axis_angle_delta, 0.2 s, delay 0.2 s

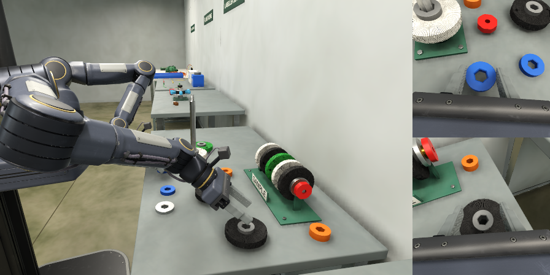R 536 -447 82, 69 -36 -63, -46 -89 0, 62. L 406 -35 43, 67 -34 -66, -45 -89 0, 49. Base. Camera 247 -937 467, 33 89 -32, 94 -35 0

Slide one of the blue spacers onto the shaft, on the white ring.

right position: 0.0 0.0 0.0
left position: -0.1 -0.1 10.0; gripper: 4.0
base: 0.0 0.0 0.0
